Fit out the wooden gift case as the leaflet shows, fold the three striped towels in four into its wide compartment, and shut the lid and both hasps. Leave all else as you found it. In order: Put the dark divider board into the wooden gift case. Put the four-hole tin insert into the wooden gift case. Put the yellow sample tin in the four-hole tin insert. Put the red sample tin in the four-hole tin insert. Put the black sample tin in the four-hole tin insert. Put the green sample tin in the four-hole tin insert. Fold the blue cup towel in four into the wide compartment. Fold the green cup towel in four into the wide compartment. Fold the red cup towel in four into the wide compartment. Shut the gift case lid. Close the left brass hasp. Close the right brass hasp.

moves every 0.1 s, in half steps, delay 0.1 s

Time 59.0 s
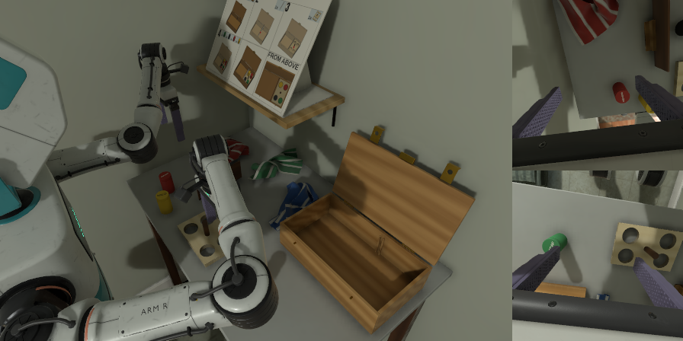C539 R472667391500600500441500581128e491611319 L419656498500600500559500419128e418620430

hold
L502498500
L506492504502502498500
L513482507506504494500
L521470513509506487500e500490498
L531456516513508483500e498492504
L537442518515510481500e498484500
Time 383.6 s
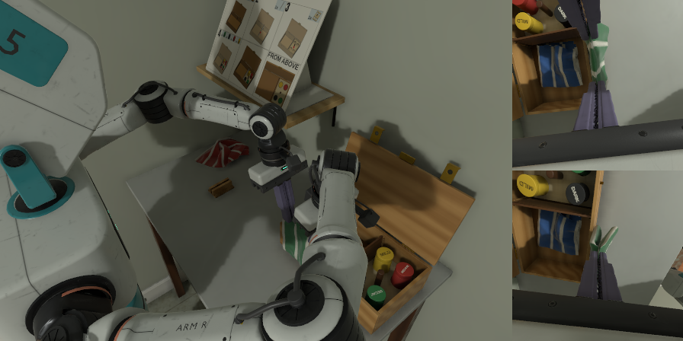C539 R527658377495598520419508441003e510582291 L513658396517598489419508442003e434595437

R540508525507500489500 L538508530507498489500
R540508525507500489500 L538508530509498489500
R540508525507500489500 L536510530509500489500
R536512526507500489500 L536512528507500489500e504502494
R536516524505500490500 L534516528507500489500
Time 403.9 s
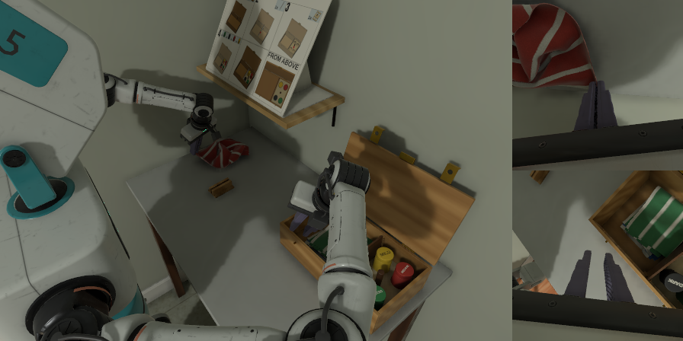C539 R517659388474590536591535477023e515599291 L430689511468590531438504422002e383603474

R494498498508494499500 L497462488e498478498
R494500498508492499500 L499458486502502502500e492474497
R492502499508492501500 L501452482502504502500
R492502501510492501500 L499448480
R492500499510492501500 L499444480500502502500
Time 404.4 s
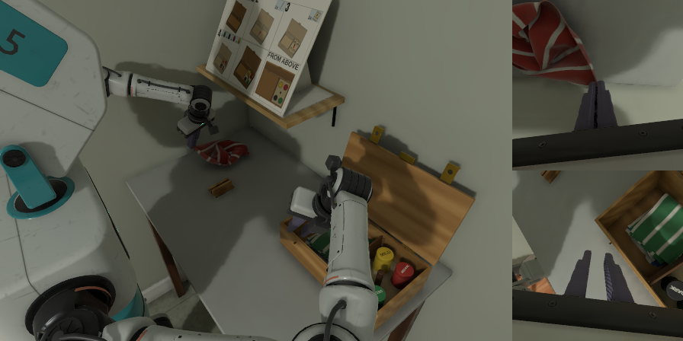C539 R516659387471587540592537486023e515601287 L430677507467588534435505424002e381596473

R492500499510492501500 L499444480500502502500
R492502499510492499500 L499444478500504502500
R492502499510492499500 L501444478
R490500499510492501500 L501442478500502502500
R492500499512492501500 L499442480502504502500
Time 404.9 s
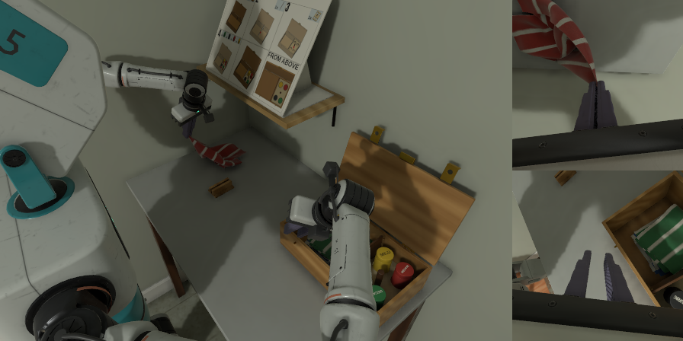C539 R513659387468583546593538497023e514604283 L430662501467588535433505426002e377591472

R492500499512492501500 L499444480e495472492
R492500499510492501500 L499444478500502502500e499470490
R492502499510492501500 L501444478500504502500
R490502499510492501500 L499444478
R490500499512494499500 L496444476500502502500e495472488
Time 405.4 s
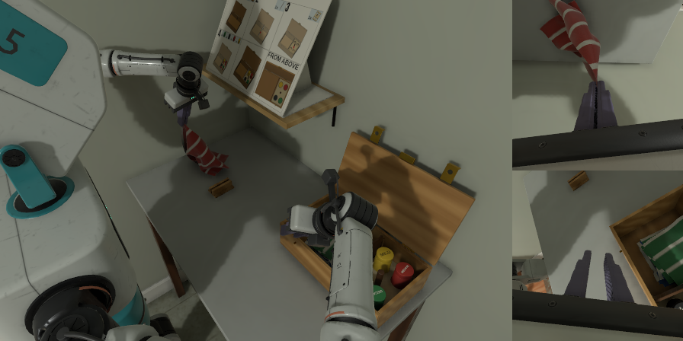C539 R511660386463577552592539508023e514607279 L429646495468587537430505428002e376584470

R490500499512494499500 L496446474498504500500e493460482
R490502499514492501500 L492450470e489464485
R488502499514492501500 L490452467498504498500e487472487
R486502499514492501500 L490452467498504498500e485466483
R486502499516492499500 L490450467498504498500e485466481
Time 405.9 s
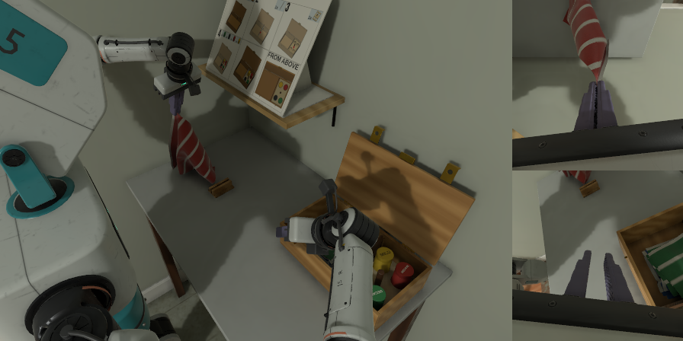C539 R508660386459570558591537519023e513611275 L428631488470588538428505431002e373575466

R488502499516492499500 L490452467496502498500e485468481
R488502499514494501500 L490452465496502498500e484464477
R486502499514492501500 L492452464498504498500e487468479
R488504499516492501500 L492454464496504498500e489478485
R486504501516492501500 L497462462494504496500e493484488
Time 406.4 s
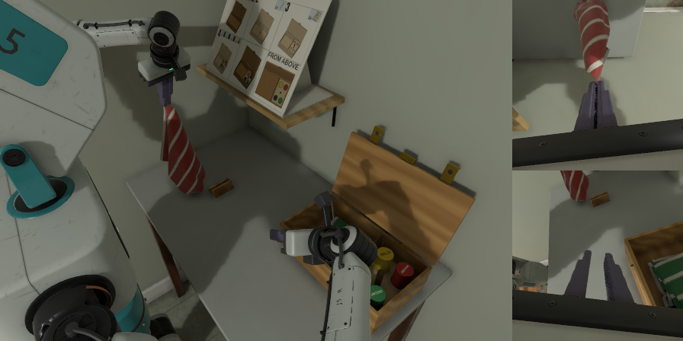C539 R504661386454561564589533531023e511615271 L425618478473589537426505433002e369566461

R486504501516494499500 L507470457490504495500e497486490
R486502499516494499500 L517478451487504493500e503490492
R486502499516494501500 L525484448483504489500e506492494
R486504501518494501500 L532490446481504487500
R484504501518494499500 L534492444481504487500
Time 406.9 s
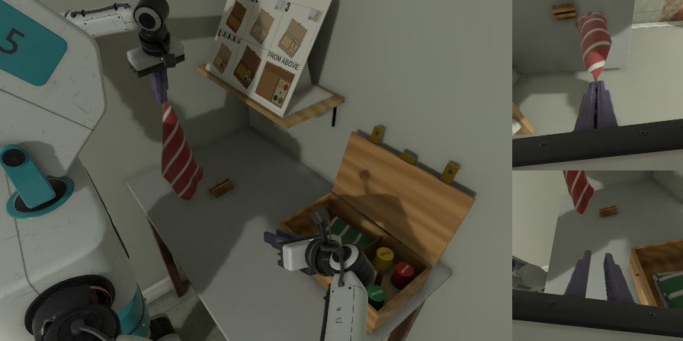C539 R501661385450551570586528542023e509619268 L428610466480594528424503435002e369562458

R484504501518496499500 L534494442481504487500
R484504501518496499500 L534492444479504487500
R484504501516494499500 L534494446479504487500e510496495
R484504501516494501500 L535496448481504489500
R484506501518496501500 L537496449483502489500
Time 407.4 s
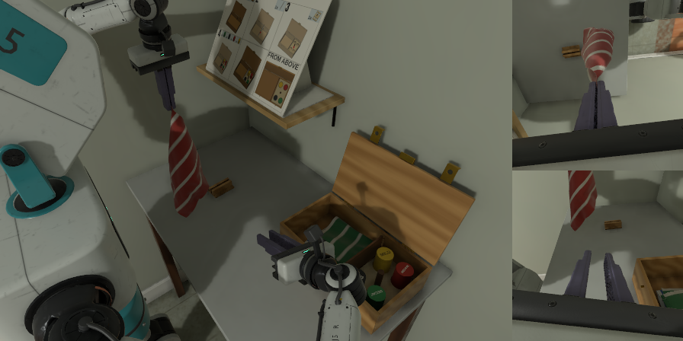C539 R496662386446539575584519550023e507624265 L438608450493599511422501438002e372561457

R484506503518496499500 L537498453483502487500
R482506503516496499500 L537502459483502489500
R482506503516498501500 L536504462485502489500e512502501
R484508503516498501500 L538506461485502489500e510502499
R484508503516498501500 L538506463485502489500
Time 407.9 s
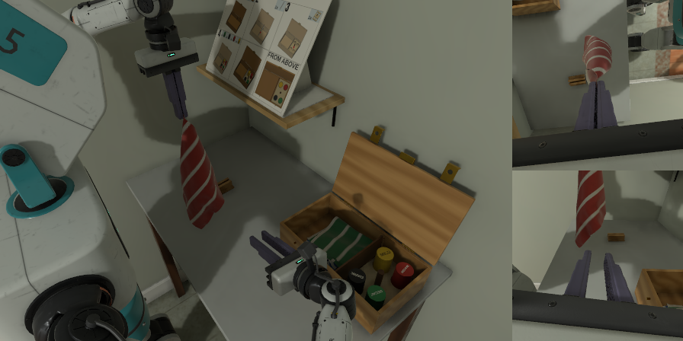C539 R491664386444526578582511556023e506629264 L448608438503600496421500439002e376562457

R484508503516498501500 L538504465485502489500
R484508501516498501500 L536504466487502489500
R486506501514498499500 L532504466487502491500
R488504503512500499500e498508502 L528502472489502493500
R492504503508500499500 L521502481492502495500
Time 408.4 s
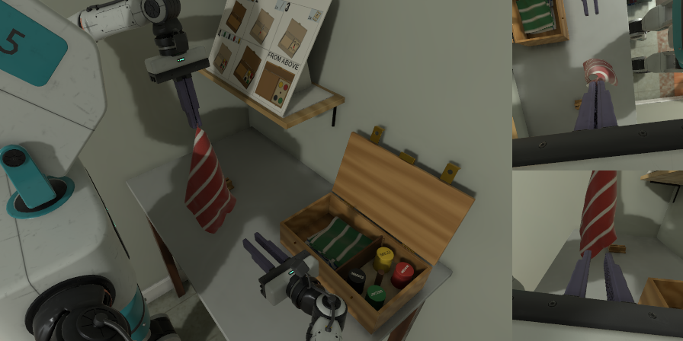C539 R487666387442514580581502558023e504635264 L458609428513598484420500441002e380564458

R494502500504498500500 L513502487494502496500
hold
hold
hold
hold
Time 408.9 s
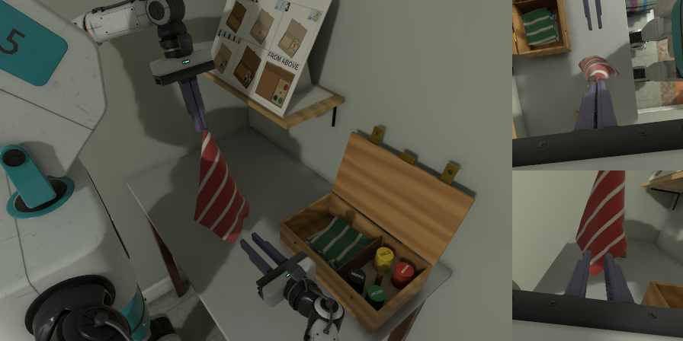C539 R486667387441511580581500559023e504636265 L462609425515597479419500441002e382565458

L500500500
hold
hold
hold
hold
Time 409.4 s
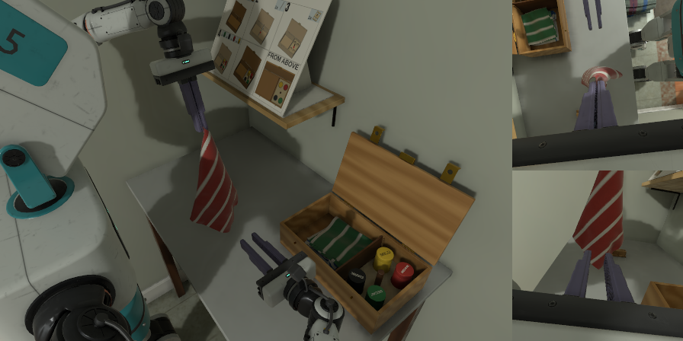C539 R486667387441511580581500559023e504636265 L462609425515597479419500441002e382565458

hold
hold
hold
hold
hold
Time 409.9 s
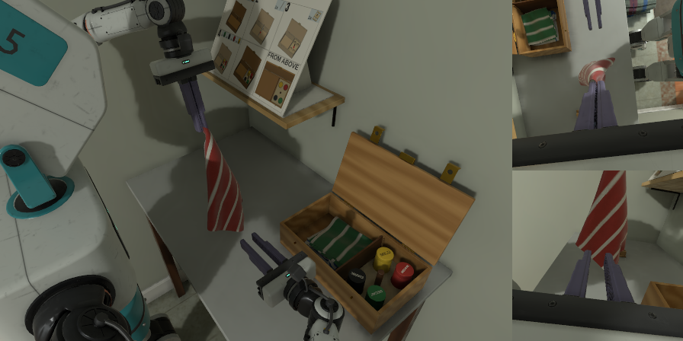C539 R486667387441511580581500559023e504636265 L462609425515597479419500441002e382565458

hold
hold
hold
hold
hold
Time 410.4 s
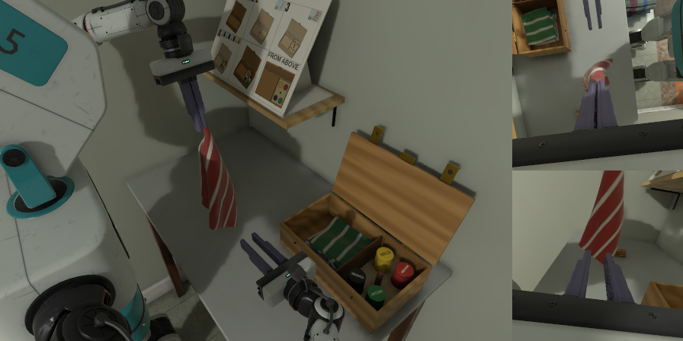C539 R486667387441511580581500559023e504636265 L462609425515597479419500441002e382565458

hold
hold
hold
hold
hold
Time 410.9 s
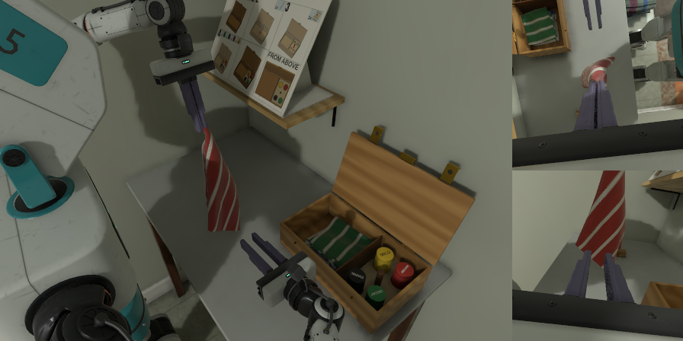C539 R486667387441511580581500559023e504636265 L462609425515597479419500441002e382565458

hold
hold
hold
hold
hold
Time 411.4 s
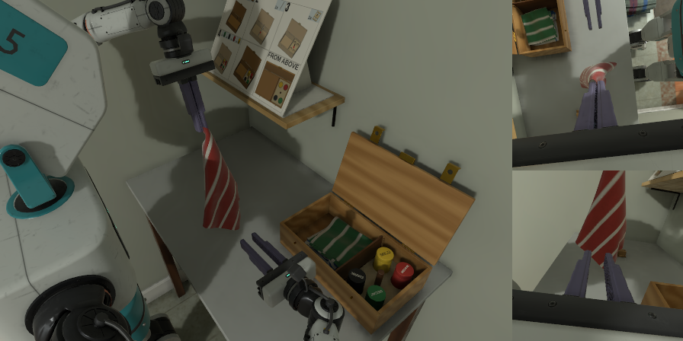C539 R486667387441511580581500559023e504636265 L462609425515597479419500441002e382565458

hold
hold
hold
hold
hold
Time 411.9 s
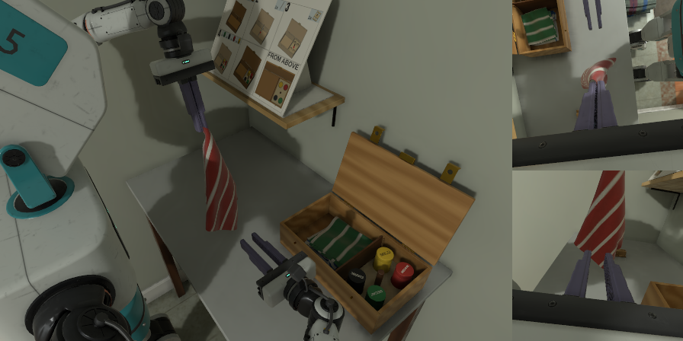C539 R486667387441511580581500559023e504636265 L462609425515597479419500441002e382565458

hold
hold
hold
hold
hold
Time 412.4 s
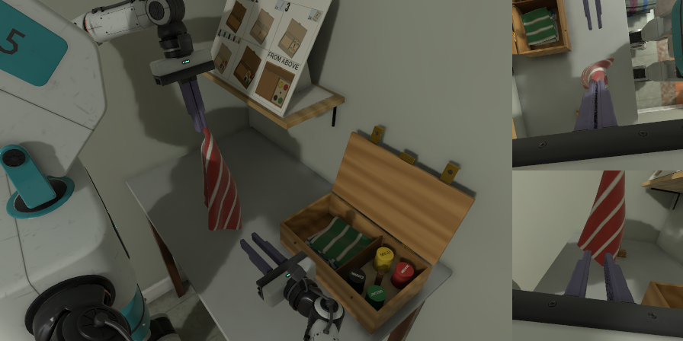C539 R486667387441511580581500559023e504636265 L462609425515597479419500441002e382565458

hold
hold
hold
hold
hold
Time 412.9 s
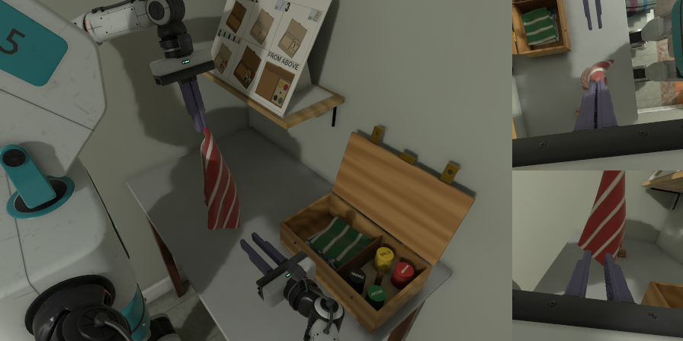C539 R486667387441511580581500559023e504636265 L462609425515597479419500441002e382565458

hold
hold
hold
hold
hold
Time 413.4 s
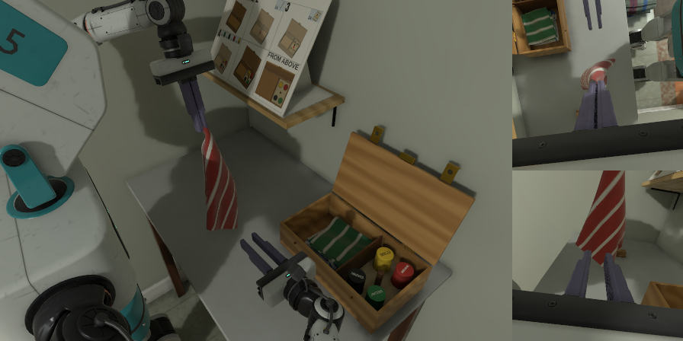C539 R486667387441511580581500559023e504636265 L462609425515597479419500441002e382565458

hold
hold
hold
hold
hold
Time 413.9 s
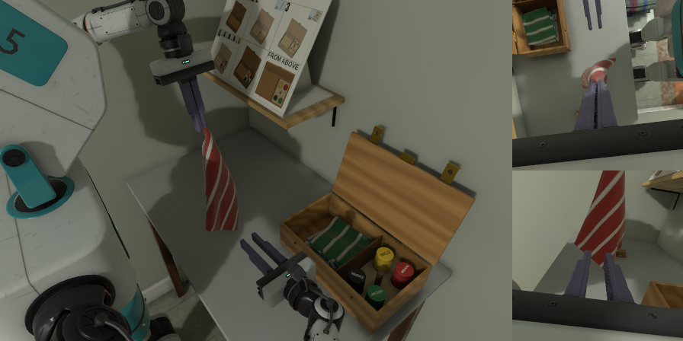C539 R486667387441511580581500559023e504636265 L462609425515597479419500441002e382565458

hold
hold
hold
hold
hold
